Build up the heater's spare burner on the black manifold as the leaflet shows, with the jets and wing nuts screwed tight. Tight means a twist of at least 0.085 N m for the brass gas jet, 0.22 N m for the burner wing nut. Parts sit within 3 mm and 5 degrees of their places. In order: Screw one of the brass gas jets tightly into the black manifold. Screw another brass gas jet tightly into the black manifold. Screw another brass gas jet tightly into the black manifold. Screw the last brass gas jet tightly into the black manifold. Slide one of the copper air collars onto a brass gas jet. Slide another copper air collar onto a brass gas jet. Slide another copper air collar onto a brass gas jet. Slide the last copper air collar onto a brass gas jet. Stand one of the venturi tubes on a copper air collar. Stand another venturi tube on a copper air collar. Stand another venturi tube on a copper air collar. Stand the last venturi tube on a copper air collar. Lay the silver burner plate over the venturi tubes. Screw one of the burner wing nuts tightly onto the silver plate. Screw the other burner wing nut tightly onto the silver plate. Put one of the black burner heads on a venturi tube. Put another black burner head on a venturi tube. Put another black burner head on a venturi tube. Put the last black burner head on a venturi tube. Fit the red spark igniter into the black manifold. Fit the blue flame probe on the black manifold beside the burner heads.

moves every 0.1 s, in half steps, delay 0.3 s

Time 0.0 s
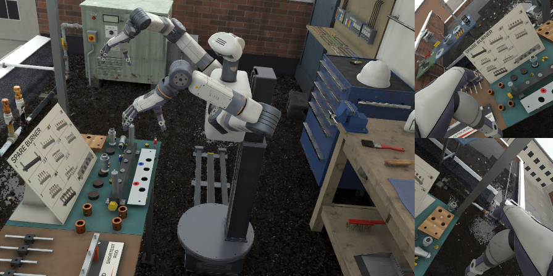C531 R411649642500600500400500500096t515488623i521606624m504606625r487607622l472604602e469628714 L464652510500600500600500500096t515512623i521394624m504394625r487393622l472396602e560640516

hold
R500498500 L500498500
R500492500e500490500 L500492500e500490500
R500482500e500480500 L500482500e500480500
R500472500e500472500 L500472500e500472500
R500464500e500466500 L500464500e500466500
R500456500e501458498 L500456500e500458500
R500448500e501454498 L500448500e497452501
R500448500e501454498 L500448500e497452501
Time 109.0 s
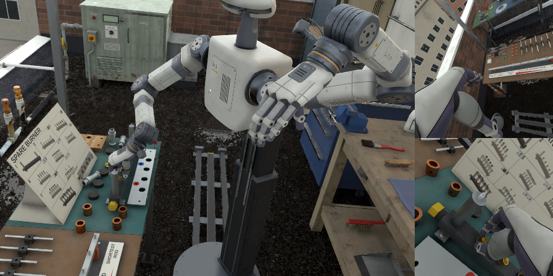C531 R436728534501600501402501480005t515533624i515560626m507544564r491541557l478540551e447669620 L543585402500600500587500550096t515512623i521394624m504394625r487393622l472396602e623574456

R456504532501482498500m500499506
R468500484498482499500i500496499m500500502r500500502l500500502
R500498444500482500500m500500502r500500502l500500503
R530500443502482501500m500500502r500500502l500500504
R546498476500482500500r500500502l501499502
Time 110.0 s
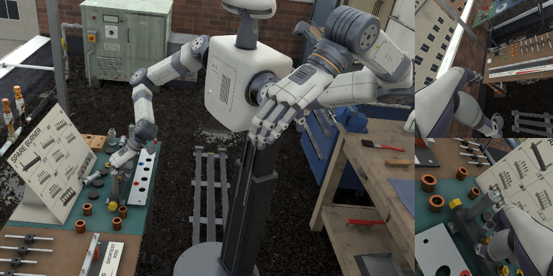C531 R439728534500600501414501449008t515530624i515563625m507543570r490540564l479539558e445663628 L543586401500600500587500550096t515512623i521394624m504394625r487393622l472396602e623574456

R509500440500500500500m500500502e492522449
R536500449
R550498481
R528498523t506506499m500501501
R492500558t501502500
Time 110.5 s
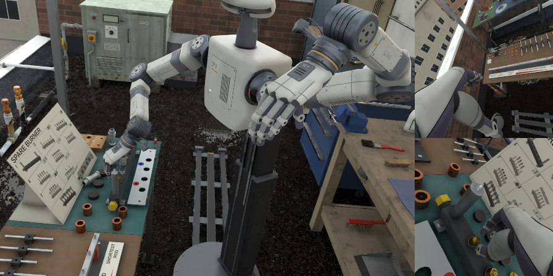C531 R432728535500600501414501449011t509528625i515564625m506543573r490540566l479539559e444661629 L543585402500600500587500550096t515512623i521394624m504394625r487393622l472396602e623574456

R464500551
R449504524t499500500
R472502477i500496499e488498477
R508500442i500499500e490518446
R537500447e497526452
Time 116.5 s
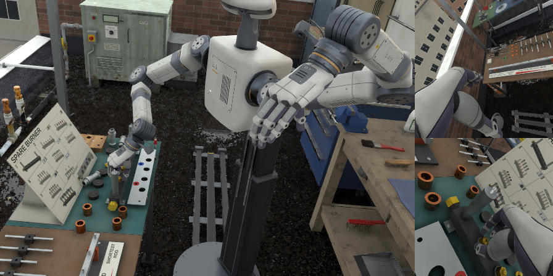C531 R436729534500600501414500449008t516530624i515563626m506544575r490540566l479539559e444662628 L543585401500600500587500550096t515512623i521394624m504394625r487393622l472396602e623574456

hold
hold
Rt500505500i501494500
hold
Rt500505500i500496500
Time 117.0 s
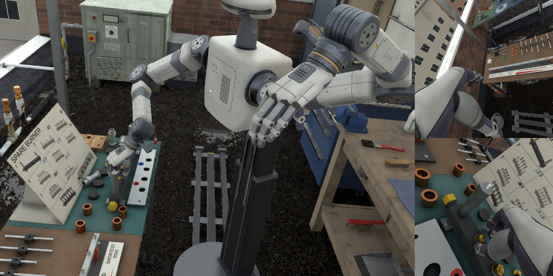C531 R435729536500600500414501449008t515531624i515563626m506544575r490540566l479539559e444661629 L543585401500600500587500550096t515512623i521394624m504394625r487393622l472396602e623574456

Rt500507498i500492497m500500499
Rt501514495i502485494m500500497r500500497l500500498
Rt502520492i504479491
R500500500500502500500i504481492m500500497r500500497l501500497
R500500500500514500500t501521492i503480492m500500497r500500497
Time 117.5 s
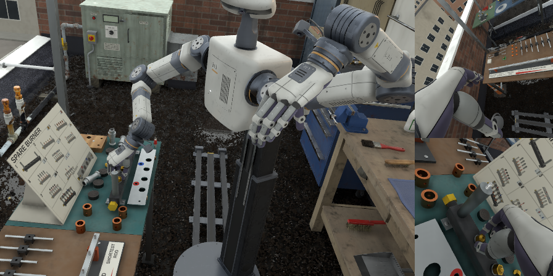C531 R435729536500600500414500449004t515533625i515560626m506544574r490540566l479539559e444661629 L543585402500600500587500550096t515512623i521394624m504394625r487393622l472396602e623574456

R500498500500526500500t501520493m500500497l501501498
R501498498500532500500i503480492m500500497r500500497l500500498
R500500500500534500500
R499500502500534500500t504520493m500500497r500501497l500500498e507518476
R499498502500532500500
R499498502502532501500t506520493m500500497r500501498l500501498
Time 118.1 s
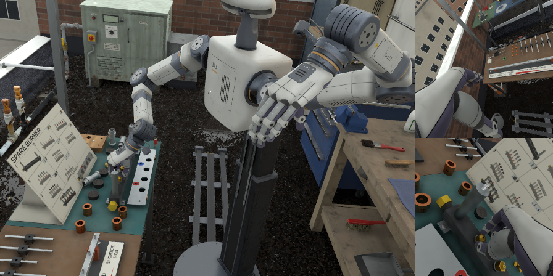C531 R435729536501600500407501463003t514534624i516559625m506544569r490540561l479540555e445665627 L543585402500600500587500550096t515512623i521394624m504394625r487393622l472396602e623574456

R501500503502534501500
R501500503500534500500m500500497r499501499
R501498503500532500500
R501498503500526500500t509520493m500501499r500501499l500501499
R501500503500518500500
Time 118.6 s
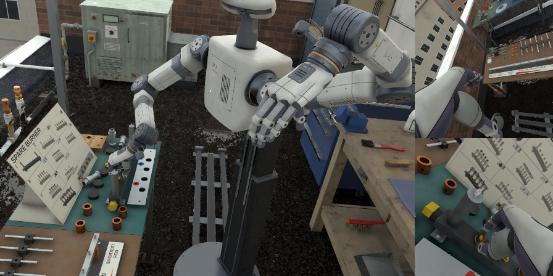C531 R435729536500600500400500492003t512534624i517559625m507544565r490541557l479540552e448670620 L543585401500600500587500550096t515512623i521394624m504394625r487393622l472396602e623574456

R501500503500512500500e500502488
R501498503502510501500t510520493r499501499
R501498503502512501500
R501500503500512500500t511521493i502481493
R501500503500512500500
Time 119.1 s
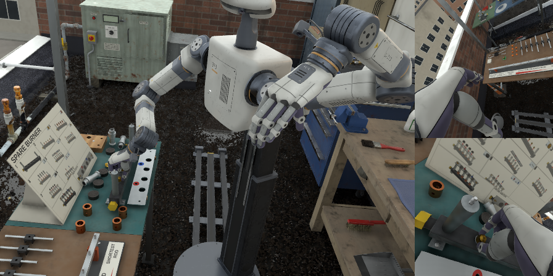C531 R435729536500600499401500512003t511534624i517559625m507545563r490542556l478541551e450673616 L543585401500600500587500550096t515512623i521394624m504394625r487393622l472396602e623574456

R501498503501512498500t512521493
R501500503501512498500
R501500503500510500500
R501500503500510500500t513522492i503482493
R502500504500512500500
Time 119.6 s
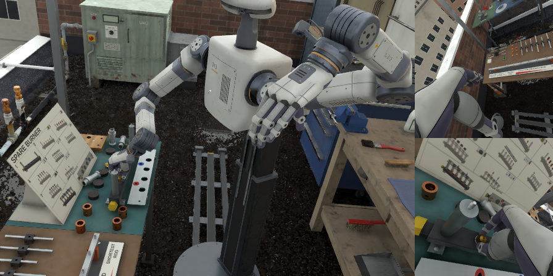C531 R435729536500600500403500522003t511533624i516559626m507545563r489543556l478541551e451675613 L543585401500600500587500550096t515512623i521394624m504394625r487393622l472396602e623574456

R502500501500498500500
hold
hold
R502500501500500500500
hold
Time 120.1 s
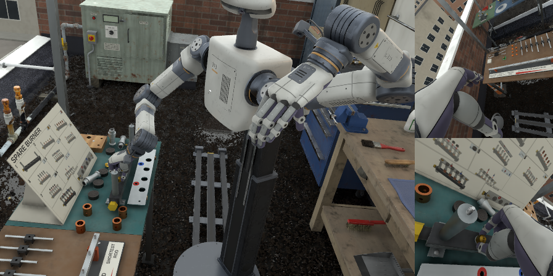C531 R435729536500600500404500528004t511533624i516558626m507545563r489543556l478541551e452676612 L543585401500600500587500550096t515512623i521394624m504394625r487393622l472396602e623574456

R500498500500498500500t509514496i501489496
R499498502500494500500t501502500i500498500
R501496503500492500500t500498500i500502500
R502494501t501496500i500504500
R500488500500502500500t501493499i499507499m500500502r500499501l500499501
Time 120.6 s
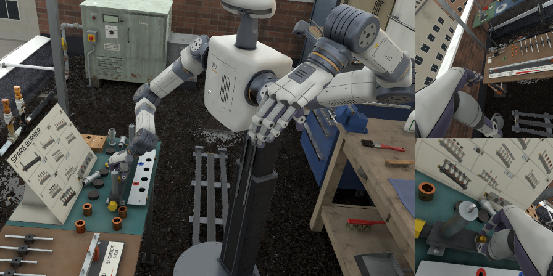C531 R435729536500600500403500525004t511533624i516559626m507545563r489543556l478541551e451676612 L543585401500600500587500550096t515512623i521394624m504394625r487393622l472396602e623574456

R500476500500506500500t502484500i499518499m500501504r500499502l501498503
R493462496500506500500t503488500i500515500m500499505r500498506l501498505
R479448488500500500500i500509500m500498507r500499504l500500504
R459442479500492500500i500501500m500498507l500500503e469470489
R443452472500486500500r500500502e466466487
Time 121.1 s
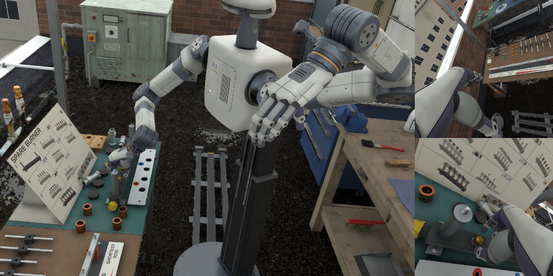C531 R435725536500600500403500524024t512521624i515573625m507546566r490541558l478540553e451675613 L543585402500600500587500550096t515512623i521394624m504394625r487393622l472396602e623574456

R434466462500482500500l501500502e469468482
R437476450498478499500r500500502e474474473
R448486438498476499500r500500502l501500502e480478463
R470500428500476500500r500500502
R495514424500478500500r500500502
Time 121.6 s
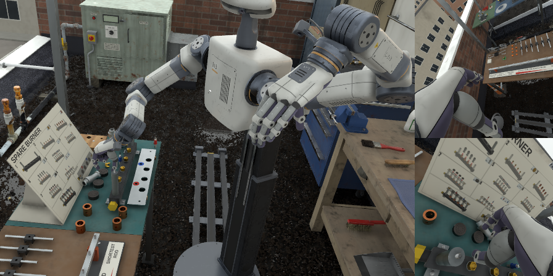C531 R422714529500600500401500514029t514517624i515577625m507543574r490541563l478540558e444668609 L543585402500600500587500550096t515512623i521394624m504394625r487393622l472396602e623574456

R520526424500480500500r500500502
R537532431500482500500
R551534439499482502500e517514454
R558536448499480502500e516514463
R565538459499478502500e519518472
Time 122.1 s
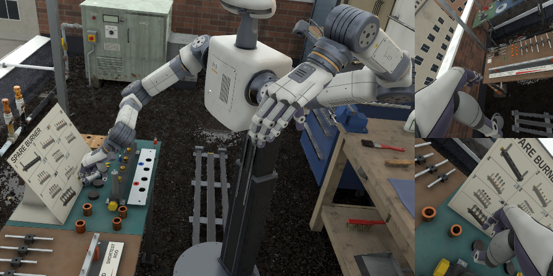C531 R419716510501600500400501494029t514517624i515577625m507543574r490541566l479539559e442666597 L543585402500600500587500550096t515512623i521394624m504394625r487393622l472396602e623574456

R571536474499478502500
R574536492500480500500
R566534506500482500500
R551526515500484500500
R534516517500490500500
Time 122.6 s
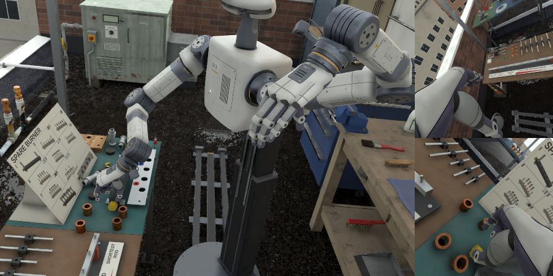C531 R436726499500600500403500475029t514517624i515577625m507543574r490541566l479539559e447671588 L543585401500600500587500550096t515512623i521394624m504394625r487393622l472396602e623574456

R515508511
R503504502
hold
hold
hold
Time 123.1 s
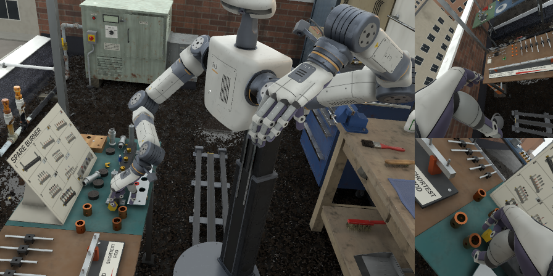C531 R446730502500600500406500467029t514517624i515577625m507543574r490541566l479539559e450675591 L543585402500600500587500550096t515512623i521394624m504394625r487393622l472396602e623574456

R500510500t501502500i500498500
R500522500t501505500i501495500e500500500
R502528501t500501500i500499500
R500526500t501508499i501493499m500500499r500500499
R500524500t500499500i500501500m500500501r500499500
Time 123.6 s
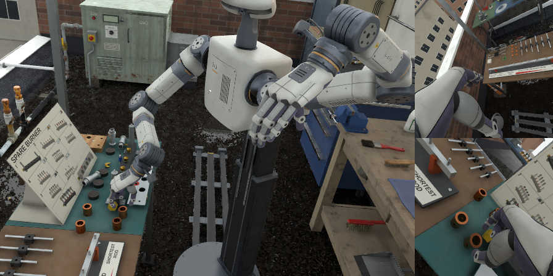C531 R446732501500600500406500467027t515517624i515576625m507543574r490541566l479539559e450675591 L543585402500600500587500550096t515512623i521394624m504394625r487393622l472396602e623574456

R500518500
Rr500500501
R500502500
hold
hold
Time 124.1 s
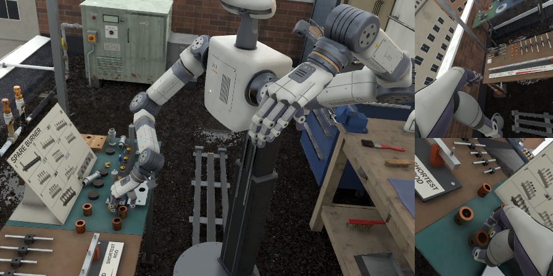C531 R446738502500600500406500467024t515520624i515574625m507543574r490540566l479539559e452676591 L543585402500600500587500550096t515512623i521394624m504394625r487393622l472396602e623574456

Rt500511500i500489500
Rt500505500i500496500m500500499r500500499
Rt500504500i500497500
Rt500501499i500497499
Rt501507498i501491498m500500499r500500499l500500499
Rt501513497i501486497m500500497r500500497l500500497
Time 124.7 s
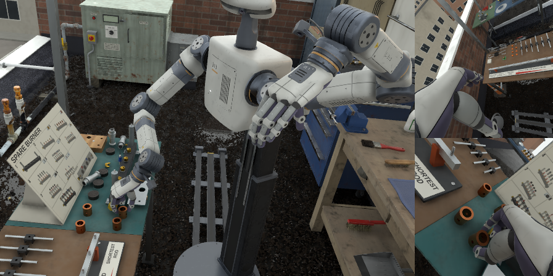C531 R446738501500600500406500467018t515524624i515570626m507543574r490540566l479539559e452676591 L543585402500600500587500550096t515512623i521394624m504394625r487393622l472396602e623574456

R500486500t501515497i502486497m500500497
R500462500500498500500m500500497r500500497l501500498
R507436500500494500500m500500497r500500497l501501498
R520414502500488500500t501513497i501486496m500500497l501501498e473474507
R528408516500480500500m500500497r500500497l500500498e467468521
R529412542500474500500m500500497l500500498e465466545
R523434569500474500500m500500497r500501497l500500498e470468573
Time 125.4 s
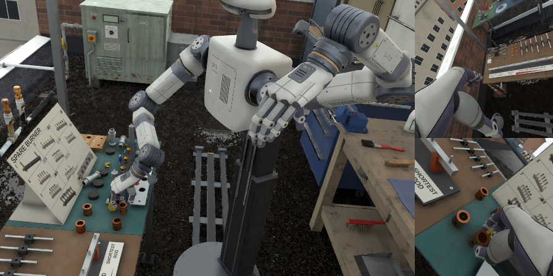C531 R446731502500600500406500465014t515526624i516567625m507543570r490540562l479540556e450675591 L543585402500600500587500550096t515512623i521394624m504394625r487393622l472396602e623574456

R512456592500474500500e474466598
R494478603500474500500m500501498r500501498l500501498e481460618
R477492604500474500500e487448631
R458508589501474498500
R438524568501472498500m500501499r500501499
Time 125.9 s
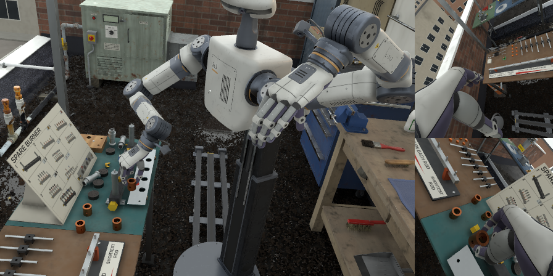C531 R452712514499600500416499446014t515526624i515567625m507544565r490541558l479540553e442666606 L543585401500600500587500550096t515512623i521394624m504394625r487393622l472396602e623574456

R431534544501474498500
R440532523500480500500
R461522508500488500500r499502499
R483510502
hold
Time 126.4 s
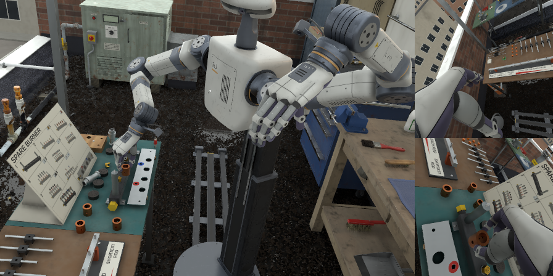C531 R440715535500600500431500427015t515526624i515567625m507545563r490542556l478541551e441653634 L543585402500600500587500550096t515512623i521394624m504394625r487393622l472396602e623574456

hold
hold
hold
R501502498
hold
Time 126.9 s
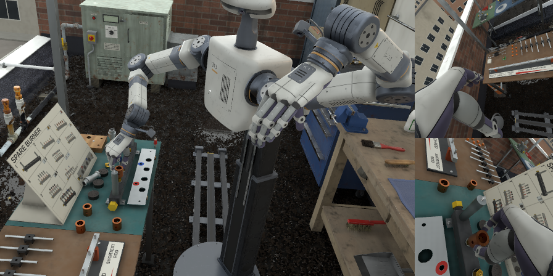C531 R435718536500600500435500424015t515526624i515567625m507545563r490543556l478541551e441651636 L543585402500600500587500550096t515512623i521394624m504394625r487393622l472396602e623574456

hold
hold
R500502500
R498506499
R498510499
R501510498
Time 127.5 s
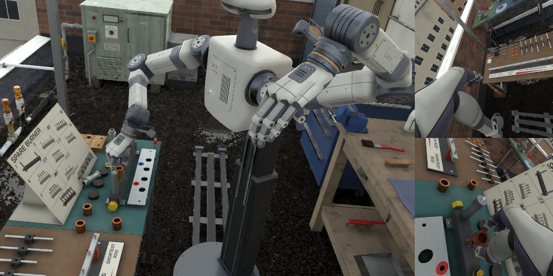C531 R435718536499600500435500424015t515526624i515567625m507545563r490543556l478541551e441652636 L543585402500600500587500550096t515512623i521394624m504394625r487393622l472396602e623574456

R503510499t500513497
R500510500
R499510502
R500510500
R500512500
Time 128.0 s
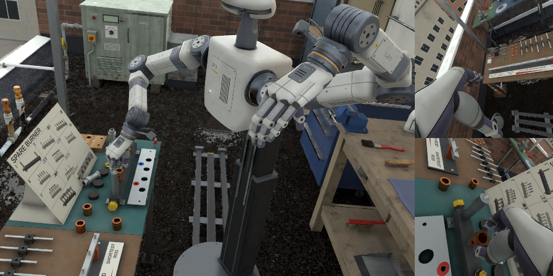C531 R435721536500600500435500424015t515526624i515567625m507545563r490543556l478541551e441653636 L543585402500600500587500550096t515512623i521394624m504394625r487393622l472396602e623574456

R500512500
R500510500
R500510500
R500510500
R500510500
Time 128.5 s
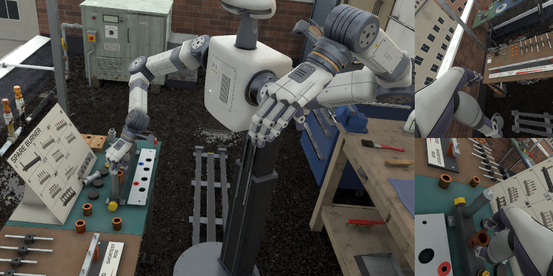C531 R435724536500600500435500424015t514526624i515567625m507545563r490543556l478541551e442654635 L543585402500600500587500550096t515512623i521394624m504394625r487393622l472396602e623574456

R500508500
hold
hold
Rt501510498i502490498
R500498500t500503499i500496499
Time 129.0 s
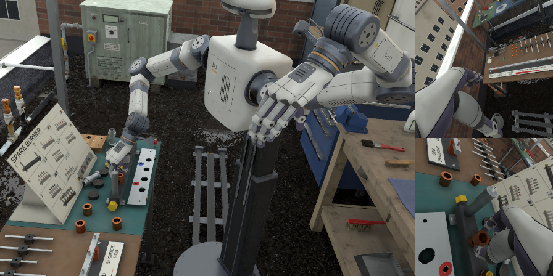C531 R435726536499600500435500424015t514526624i515567625m507545563r490543556l478541551e443655635 L543585402500600500587500550096t515512623i521394624m504394625r487393622l472396602e623574456

R500496500t500499500i500501500
R500494500t500497500i500503500e494490499
R500486500t500495500i500505500
R500476500t500492500i500509500m500499505r500498504l500500503
R498464499t501494500i500506500m500498507l500499503
R494454494t501497500m500498507r500498507l501498506
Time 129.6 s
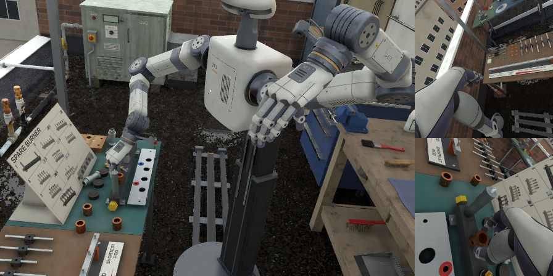C531 R435726536500600500435500424019t514524624i515569625m507545563r490543556l478541551e442655635 L543585402500600500587500550096t515512623i521394624m504394625r487393622l472396602e623574456

R483456481m499500506r500500504l500499503
R471468470r500500504l500500503
R463484460501498498500m500500503l500500502
R460498457r500500502
R463508456m500500501r500500502l501500501
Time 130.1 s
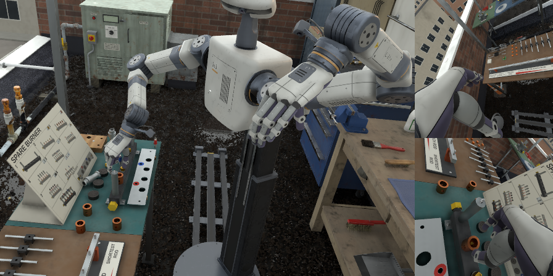C531 R434716534499600500435500424028t515517624i515576625m507543571r490541562l478540556e440651634 L543585402500600500587500550096t515512623i521394624m504394625r487393622l472396602e623574456

R465516457l501500501
R467522458r500499501e491508456
R468524456e492508454
R470524455e495512453
R475528456e498516455
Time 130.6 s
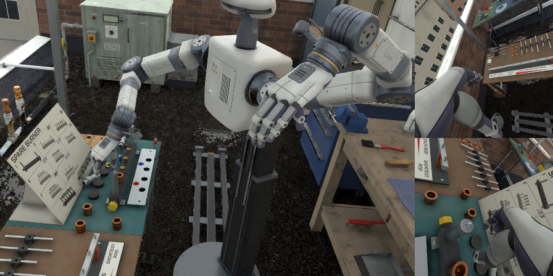C531 R424716524500600501436501423028t515517624i515577625m506543574r490541565l478540559e436652624 L543585402500600500587500550096t515512623i521394624m504394625r487393622l472396602e623574456

R479530456e499516453
R481532457e503516451
R484530456e505516452
R485530457499502502500e506516453
R492526466
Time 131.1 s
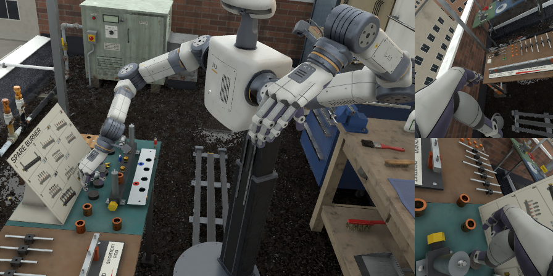C531 R417723512500600501436501423028t515517624i515577625m506543574r490540566l479540559e435655612 L543585402500600500587500550096t515512623i521394624m504394625r487393622l472396602e623574456

R494520474
hold
R500504496
hold
hold
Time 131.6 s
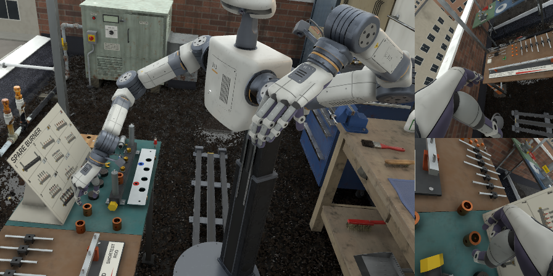C531 R414730502500600501435500424028t515517624i515577625m506543574r490540566l479540559e436658600 L543585401500600500587500550096t515512623i521394624m504394625r487393622l472396602e623574456

R500510500t500501500i500499500
R498522499t501505500i501494500m500500499r500500499
R498528499t500501500i500499500m500500501r501500500
R498526499t500506499i500494499m500500499r500500499
R500522500t500499500i500501500m500500501r500500501
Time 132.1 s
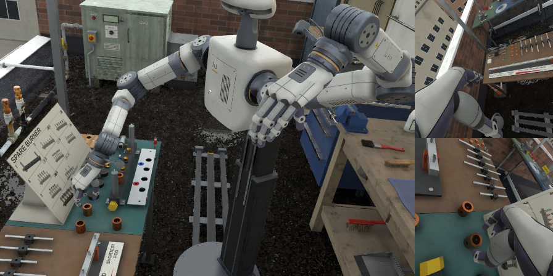C531 R414731501500600500435500424028t515517624i515577625m506543574r490540566l479540559e437659600 L543585402500600500587500550096t515512623i521394624m504394625r487393622l472396602e623574456

R500516500
R500508500
hold
hold
R500500500t500506500i500494500
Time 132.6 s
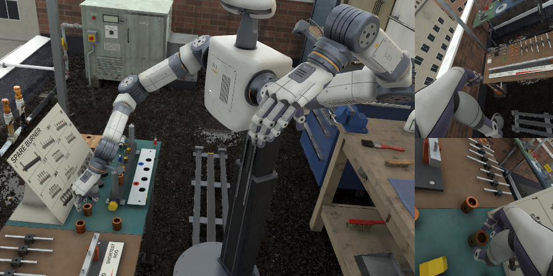C531 R413738501500600500435500424024t515520624i515574625m506543574r490540566l479540559e438662598 L543585402500600500587500550096t515512623i521394624m504394625r487393622l472396602e623574456

Rt500502500i500498500
Rt500506499i500494499m500500498r500500499
Rt500504500i500495500m500500499
hold
Rt500499500i499500500m500500501
Rt500504499i500495498m500500499
